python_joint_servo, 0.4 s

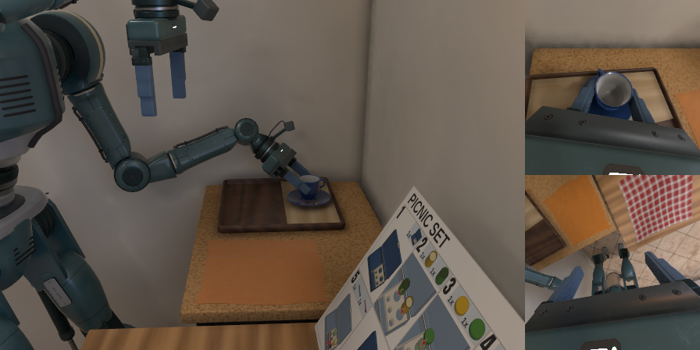R joints 115 28 -88 99 -66 100 -107, 407 -81 381, 0 0 -100, 0 -100 0, 110. L joints 17 5 28 91 26 -64 142, 575 389 60, 79 -8 -61, -10 -100 0, 56. Torso joints 431. Camera 719 -799 549, -20 91 -36, 98 21 -2
right.servo_j([2.012, 0.489, -1.532, 1.723, -1.143, 1.748, -1.861])
right.gripper.move(0.110)
left.servo_j([0.288, 0.080, 0.489, 1.585, 0.462, -1.116, 2.486])
left.gripper.move(0.056)
torso.move(0.431)

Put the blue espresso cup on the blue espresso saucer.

left.servo_j([0.289, 0.082, 0.491, 1.559, 0.462, -1.104, 2.475])
left.gripper.move(0.079)
